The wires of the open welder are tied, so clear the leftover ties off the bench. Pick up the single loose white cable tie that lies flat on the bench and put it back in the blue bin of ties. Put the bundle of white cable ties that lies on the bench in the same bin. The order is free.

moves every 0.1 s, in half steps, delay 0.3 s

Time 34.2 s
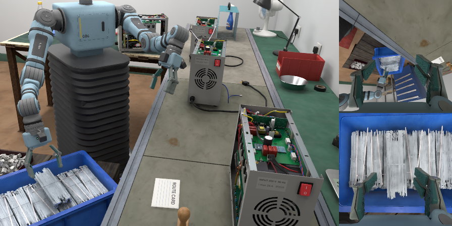C526 R396679493526592472422503438090e363623566 L494623556472586457564484425095e481595628

R500476502
R500490500502498498500
hold
R500500500
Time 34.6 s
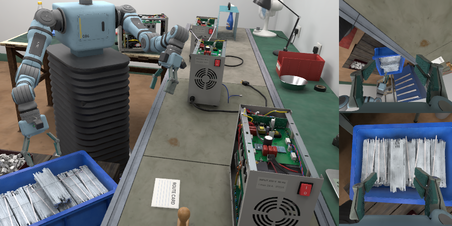C526 R396669493530592474423507436090e359621565 L494623556472586457564483425095e481595628

hold
hold
hold
hold
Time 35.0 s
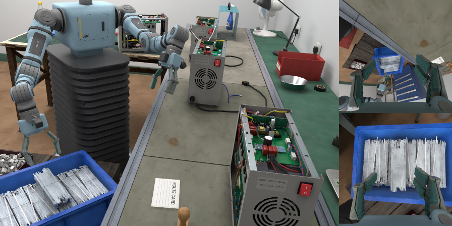C526 R396668493531592475424508435090e359620564 L494623556472586457564483425095e481595628

hold
hold
hold
hold
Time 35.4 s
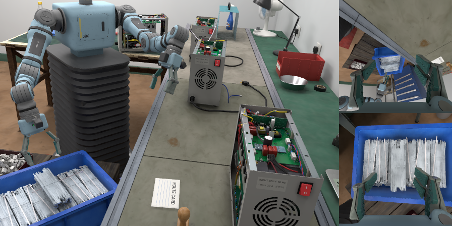C526 R396668493531592475424508435090e359620564 L494623556472586457564483425095e481595628

hold
hold
hold
hold
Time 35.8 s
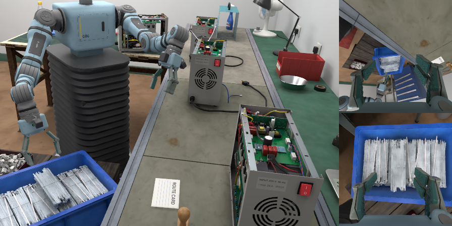C526 R396668493531592475424508435090e359620564 L494623556472586457564483425095e481595628

done
